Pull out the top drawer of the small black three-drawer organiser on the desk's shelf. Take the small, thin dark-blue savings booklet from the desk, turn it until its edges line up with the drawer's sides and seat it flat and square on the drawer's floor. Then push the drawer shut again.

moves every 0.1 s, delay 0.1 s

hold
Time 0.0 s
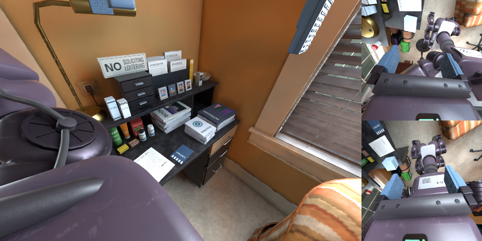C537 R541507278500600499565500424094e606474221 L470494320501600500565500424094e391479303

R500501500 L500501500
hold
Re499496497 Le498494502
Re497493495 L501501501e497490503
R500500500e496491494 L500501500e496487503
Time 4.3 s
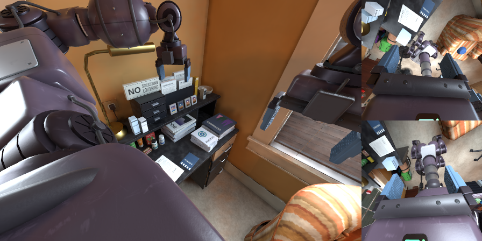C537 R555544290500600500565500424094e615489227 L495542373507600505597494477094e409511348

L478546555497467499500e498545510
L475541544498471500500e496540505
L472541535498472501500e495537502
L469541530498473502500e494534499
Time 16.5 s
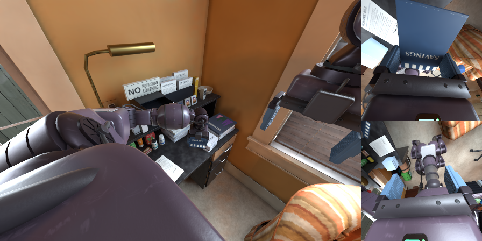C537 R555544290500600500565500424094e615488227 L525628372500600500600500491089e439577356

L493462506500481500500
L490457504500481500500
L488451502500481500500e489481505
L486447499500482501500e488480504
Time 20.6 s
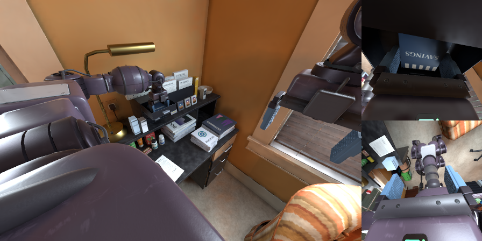C537 R555543290500600500565500424094e615488227 L470597405500600499575500566089e405542349

hold
hold
hold
hold
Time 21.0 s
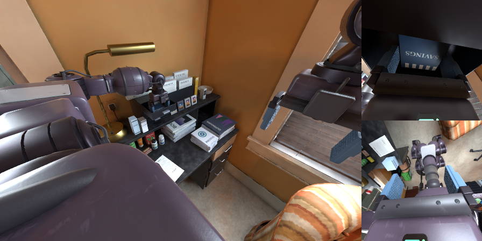C537 R555543290500600500565500424094e615488227 L470598405500600500575500566094e405543349

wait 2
L500491500
L500481500
L502469498
L506464493
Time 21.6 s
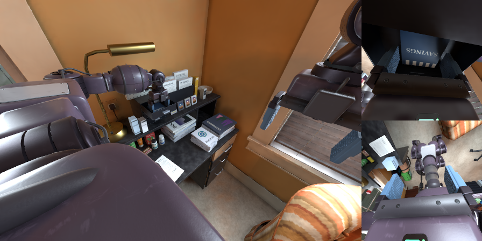C537 R555543290500600499565500424094e615488227 L470592405500600500575500566094e404538349

L515470483e500487500
L525484472
L531496466
L531504466
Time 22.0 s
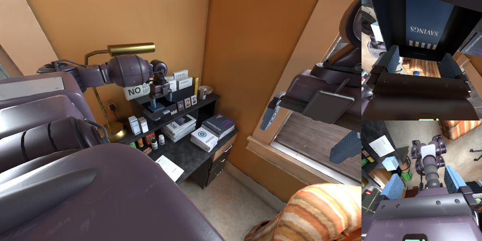C537 R555544290500600500565500424094e615489227 L477583397500600500575500566094e405536349

L523515474
L512525486
L500526499
L492520508
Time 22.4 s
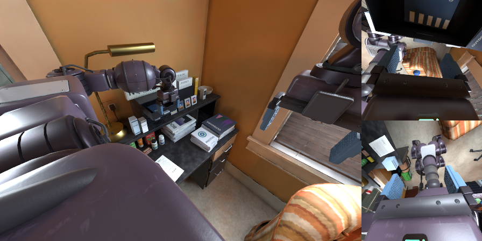C537 R555544290500600500565500424094e615489227 L485590388500600500575500566094e407541350

L486510515
L482503520
L477500526
L473500530
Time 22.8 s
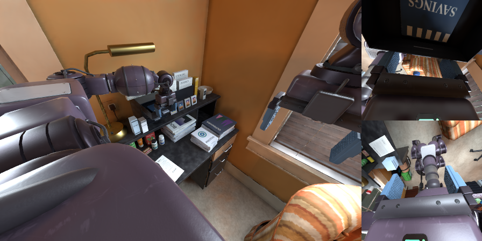C537 R555544290500600500565500424094e615489227 L479593395500600500575500566094e405540349

L471500533
L472500532
L477500526e500503500
L482500520
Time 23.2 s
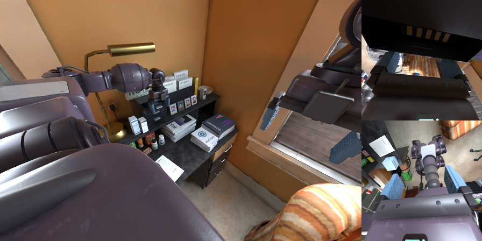C537 R555544290500600500565500424094e615489227 L468593408500600499575500566094e405540349

L488500513
L492500509
L496500505
hold
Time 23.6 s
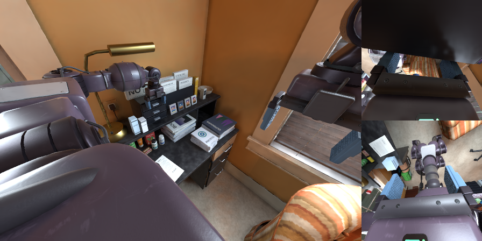C537 R555543290500600500565500424094e615488227 L463593413500600500575500566094e405540349

hold
L504498495
L510494488
L519489479
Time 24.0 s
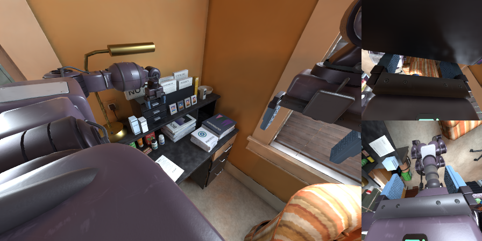C537 R555544290500600499565500424094e615488227 L464593411500600500575500566094e404539349

L526484471
L529483467
L528483468500500500500
L522487475
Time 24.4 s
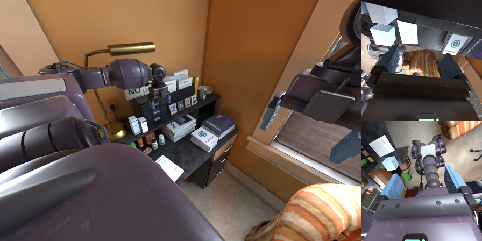C537 R555544290500600499565500424094e615488227 L475587400500600500575500566094e405535349

L516491484
L508496492
hold
hold
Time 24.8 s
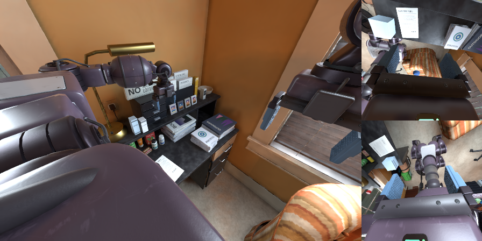C537 R555544290500600499565500424094e615488227 L480583394500600500575500566094e405534349

hold
hold
hold
hold
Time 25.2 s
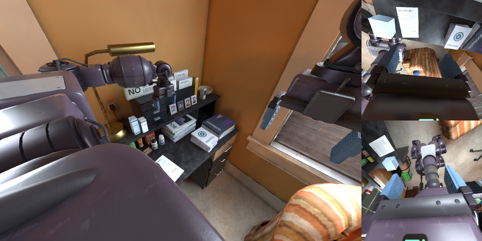C537 R555544290500600500565500424094e615488227 L480583394500600500575500566094e405534349

hold
hold
hold
hold
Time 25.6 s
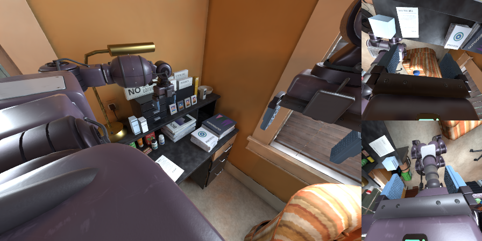C537 R555544290500600500565500424094e615488227 L480583394500600500575500566094e405534349

done
